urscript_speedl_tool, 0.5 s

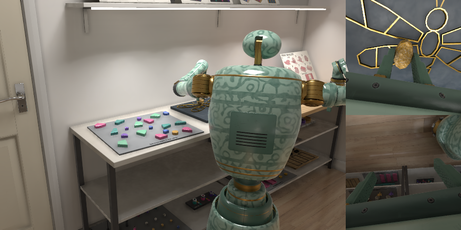R 840 485 1557, 0 100 0, -70 0 -71, 110. L 184 560 1969, 0 100 -1, 87 1 50, 32. Base. Camera 638, 0 32 95, 100 0 0

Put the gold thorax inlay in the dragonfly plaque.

speedl(in_tool([0.000, 0.000, 0.000, 0.00, 0.00, 0.00]), a=5) # right
rq_move(0) # right
speedl(in_tool([0.029, 0.101, 0.020, 0.01, 0.00, -0.26]), a=5) # left
rq_move(190) # left
set_base([0.000, 0.000, 0.000])
